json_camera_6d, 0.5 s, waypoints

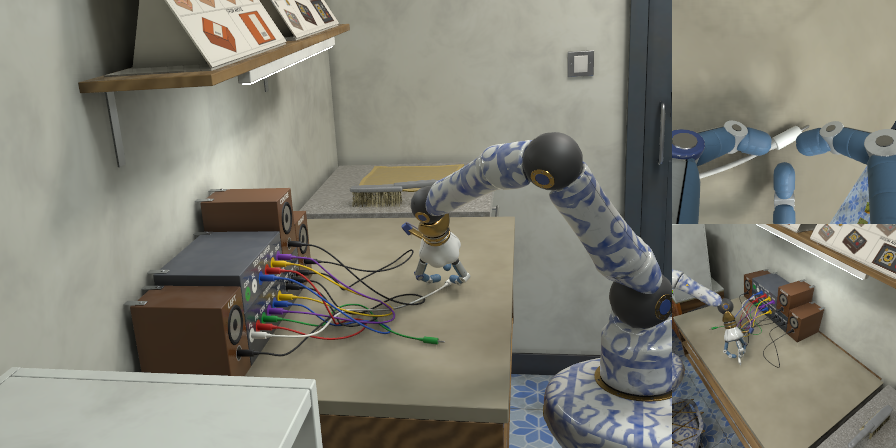R 248 118 1749, 24 62 74, 93 -37 0, 24, tips 0 -20 133, 17 10 132, -17 10 133. Base. Camera 687, -8 -95 -30
{"arm": {"position": [0.248, 0.118, 1.749], "rotation": [-0.274, -0.690, 0.670, 0.930, -0.367, 0.003], "gripper": 0.024, "thumb": [0.000, -0.020, 0.133], "index": [0.017, 0.010, 0.132], "middle": [-0.017, 0.010, 0.133]}, "base": [0.000, 0.000, 0.000]}

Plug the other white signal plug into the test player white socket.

{"arm": {"position": [0.250, 0.133, 1.756], "rotation": [-0.268, -0.692, 0.670, 0.932, -0.363, -0.003], "gripper": 0.024, "thumb": [0.000, -0.021, 0.133], "index": [0.017, 0.010, 0.133], "middle": [-0.017, 0.010, 0.133]}, "base": [0.000, 0.000, 0.000]}
